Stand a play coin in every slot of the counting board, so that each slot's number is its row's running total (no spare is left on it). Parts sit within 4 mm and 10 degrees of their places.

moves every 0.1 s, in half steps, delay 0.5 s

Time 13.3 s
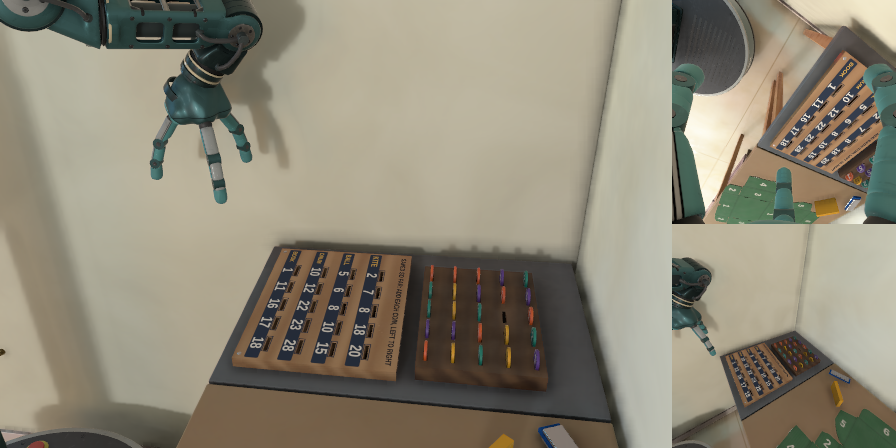C529 R447602484500600500599500486148t500416653i573542653m427542653e407527455

hold
B505500496
B516500487
B532499474
B545499463
R513504495 B554498458
B557498455
B555498456
B546498463
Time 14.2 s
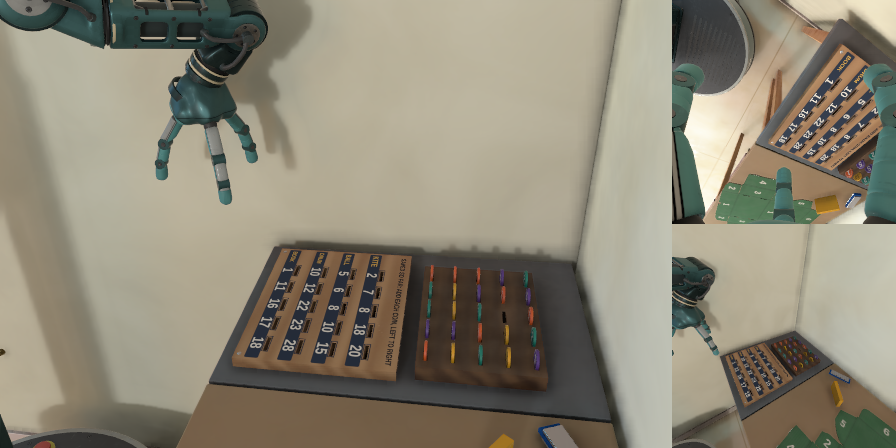C529 R451602481501600500599499483148t500416653i573542653m427542653e410527454

B534499473
B519499486
R493498506
hold
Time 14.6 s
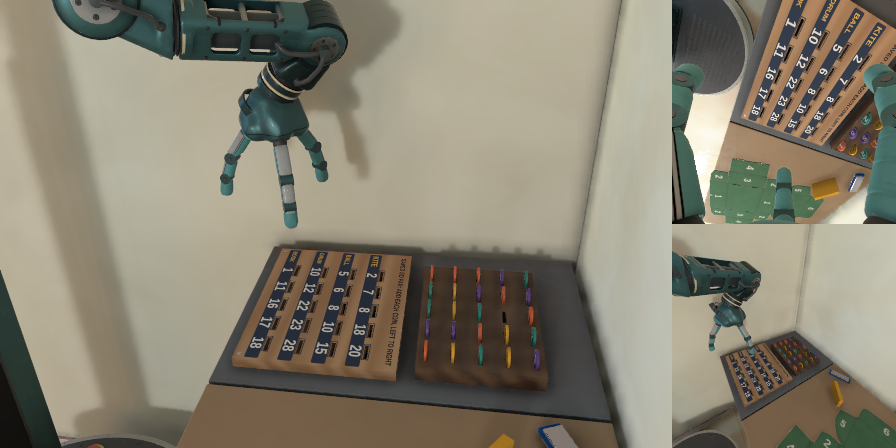C529 R477603465500600500596500473148t500416653i573542653m427542653e432527442

hold
hold
hold
hold
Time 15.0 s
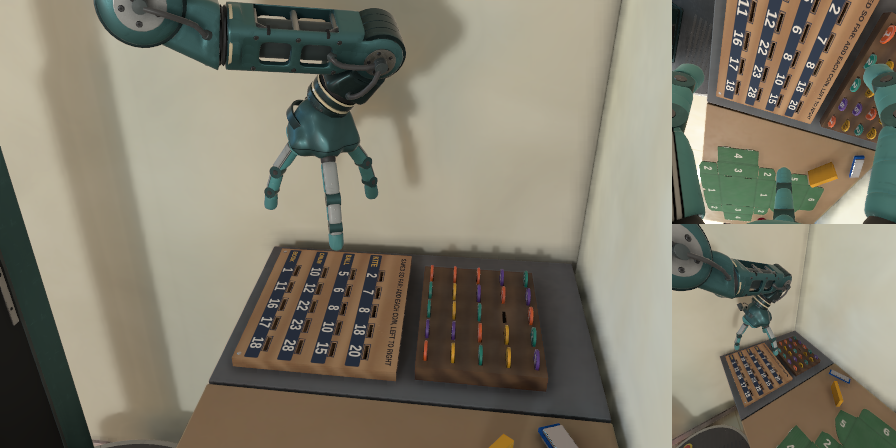C529 R494603451500600500593501464148t500416653i573542653m427542653e447527432

R506500501501498498500t500502501i497498501m503498501 B500500500
R507498505502494495500t500511503i486492504m514492504
R511494509506490492500t500505500i496498500m504498500
R517494512508486491500i499499499m501499499
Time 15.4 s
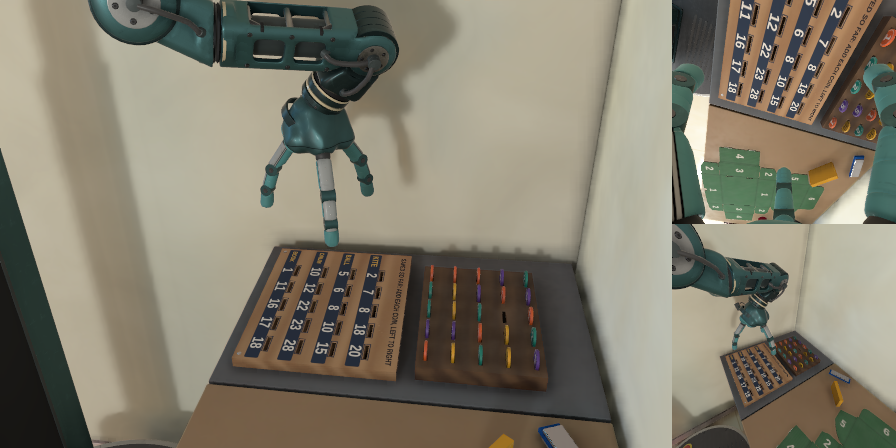C529 R492602452500600500594500465148t500416653i573542653m427542653e447527432

R527492514510482487500t500499498i502501497m498501497
R532490516511480485500t500502499i499499499m501499499
R535488520513476481500t500504499i497498499m503498499
R536486522511472479500t500504501i495497501m505497501
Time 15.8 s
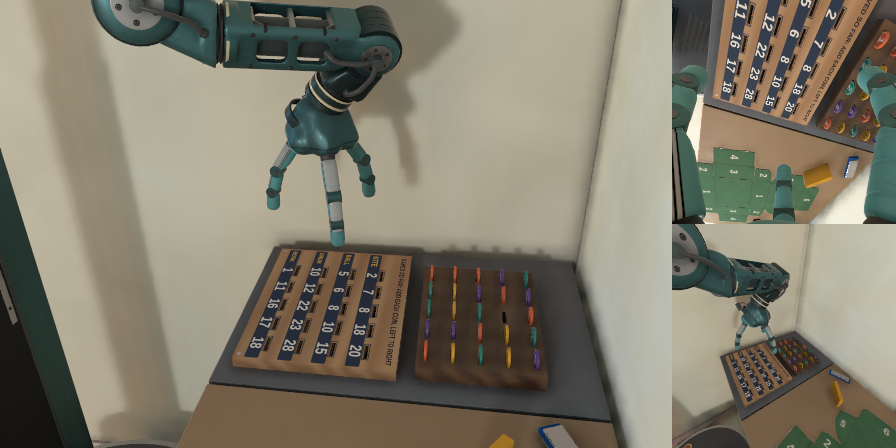C529 R494602452503600501594498467136t500422654i565538655m434538655e447527432

R535482524511470479500t500515502i481489502m519489502
R533480523511470479500t500503500i497498500m503498500
R531480524511470481500t500500499i500500499m500500499
R529480524511468481500t500497498i503502498m497502498
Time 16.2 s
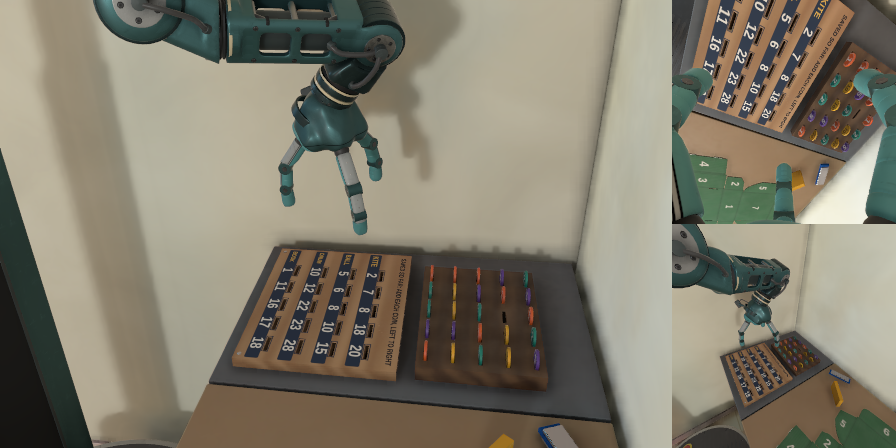C529 R499601455510599509597492478136t500423653i566538653m434538653e448526433

R529478524511468481500t500502499
R527478523509468480500t500506500i497498500m503498500
R525478522508468482500t500506500i496498500m504498500
R523476521508468482500t500513501i485491501m515491501
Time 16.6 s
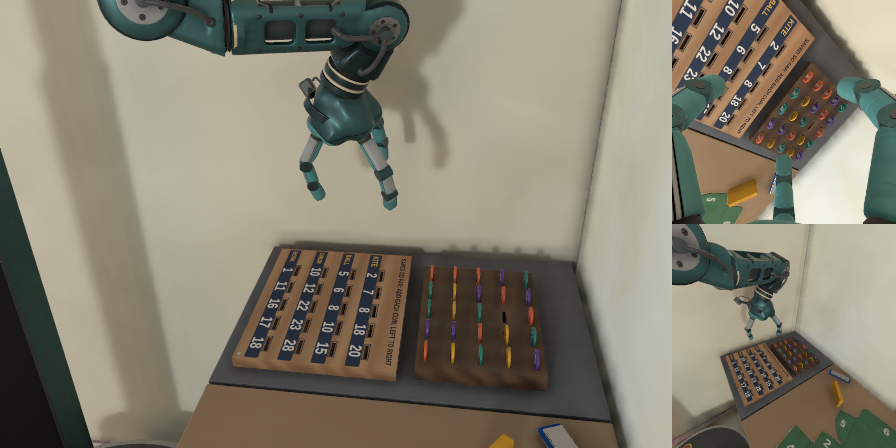C529 R508596461523595523597476501113t500432653i555532654m445532654e449526433

R520476520506468481500t500503500i497498500m503498500
R517476521506468481500t500501500i497498500m503498500
R515478520504466482500t500499499
R515476520504466482500t500502500i498499500m502499500
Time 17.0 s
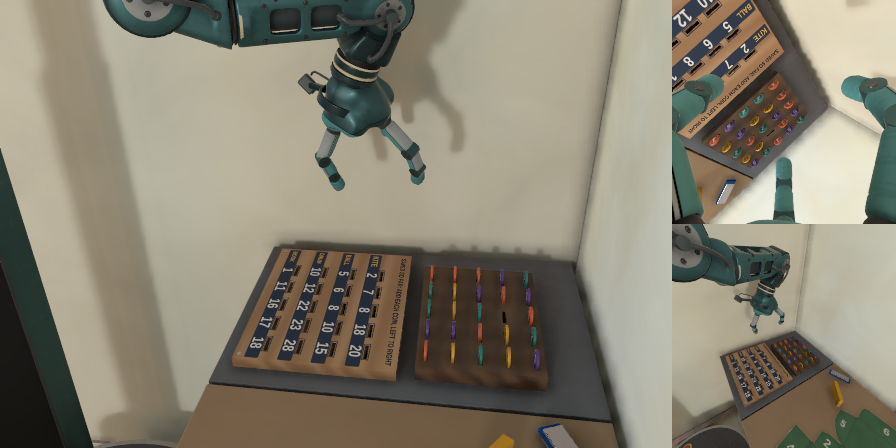C529 R514592466529589535591463519115t500433652i556533652m444533652e450525434

R513476519504466482500t500504500
R512476518503466484500t500506500i496498499m504498499
R509478515501466483500
R509478515501466483500t500504500i496498500m504498500
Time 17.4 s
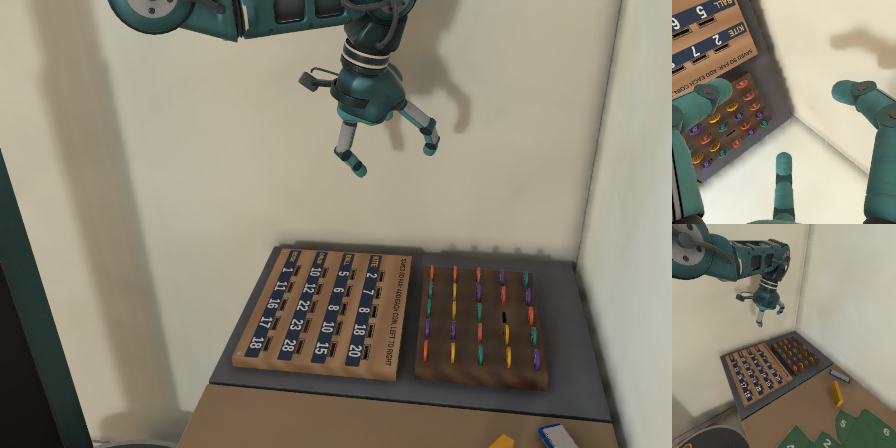C529 R519586472531582548576449540099t500440653i549528653m451528653e450524435

R506480511500466485500t500505500i496498500m504498500
R506478511498466484500t500505500i496497500m504497500
R504480511498466484500t500505500i496498500m504498500
R504480511498466484500t500505500i496498500m504498500
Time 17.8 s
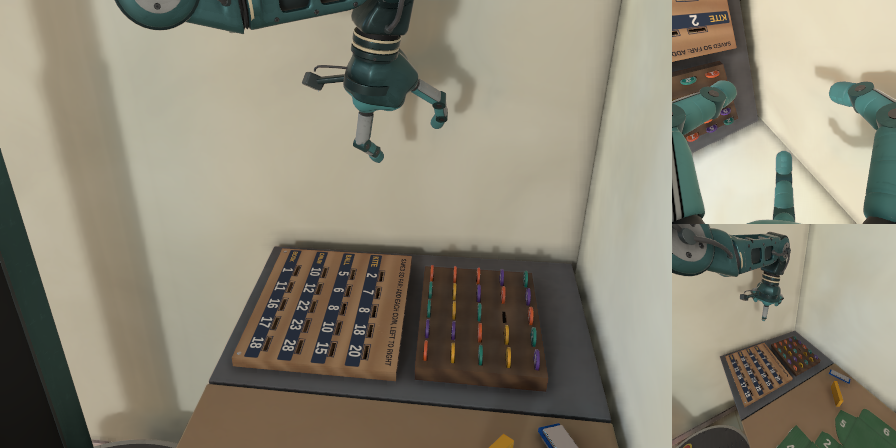C529 R521581476527578557556439556091t500445652i546527652m454527652e452523436

R504480506496466483500t500505500i496498500m504498500
R502480505494466484500t500505500i496498500m504498500
R503482503494466484500t500505500i496498500m504498500
R503484503494466484500t500505500i496498500m504498500
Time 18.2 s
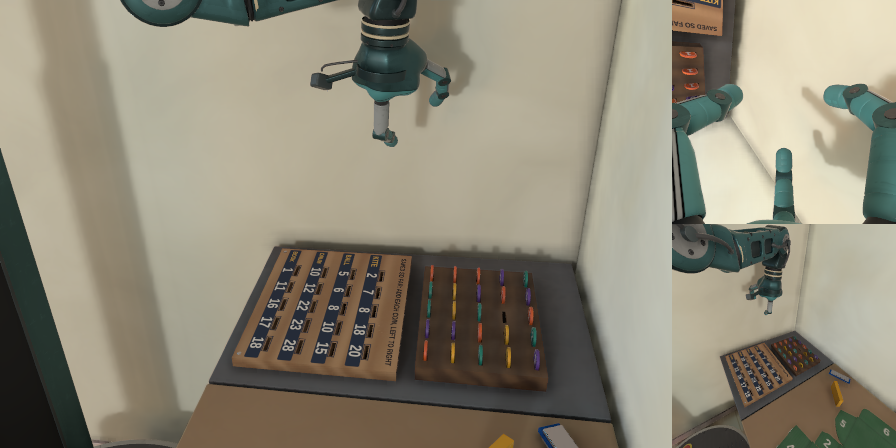C529 R522576479521575563532434568081t500450652i542524652m458524652e452523436

R502484501493466486500t500505500i496498500m504498500
R501484498492466488500t500505500i496498500m504498500
R502484496490466487500t500505500i496498500m504498500
R502484496489466484500t500505500i496498500m504498500
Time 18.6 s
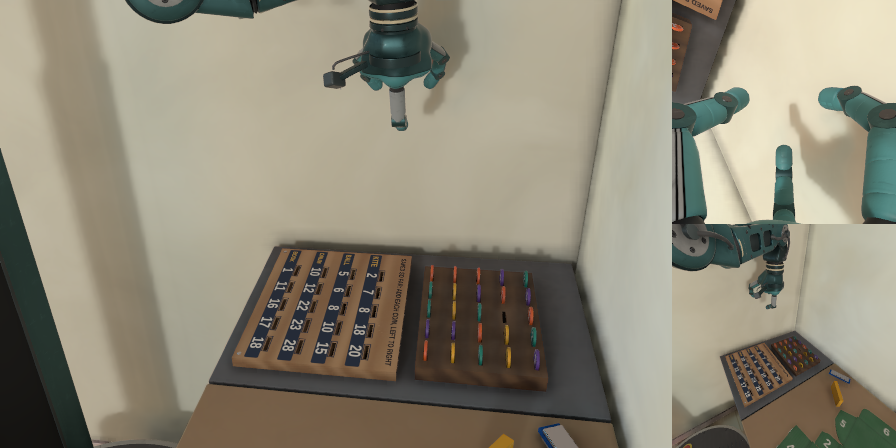C529 R523572480513575565505434575070t500456652i538522652m462522652e453522437

R502486495489466484500t500505500i496498500m504498500
R501486492489466486500t500505500i496498500m504498500
R502486490488466488500t500504500i496498500m504498500
R505486489486468487500t500505500i496498500m504498500
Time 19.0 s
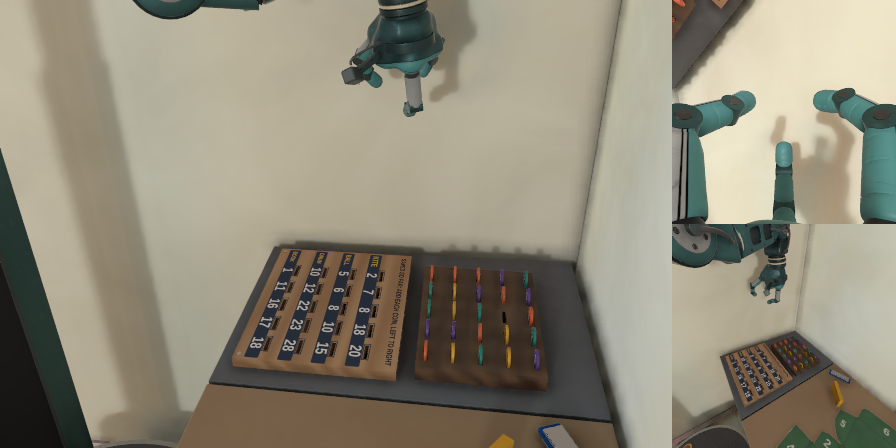C529 R523569480504577563479439576059t500463652i533519652m467519652e454521438

R506486487486468487500t500504500i496498500m504498500
R506486485486468487500t500505500i496498500m504498500
R507486484483468488500t500504500i496498500m504498500
R508486482483468488500t500505500i496498500m504498500
